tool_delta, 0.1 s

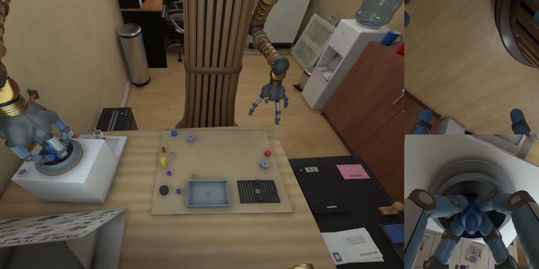R -445 506 346, 0 100 0, 90 0 -44, 21, tips 0 -21 178, 21 0 178, 0 20 178, -20 0 178. L 422 741 841, 11 99 0, -97 10 -22, 195, tips 0 110 179, 110 0 179, 0 -110 179, -110 0 179. Base. Camera 1492, 3 76 65, 100 -4 0

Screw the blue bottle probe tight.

R500500499500500546485t500518490i473500483m500471482r527499483 L500500500 B500500500
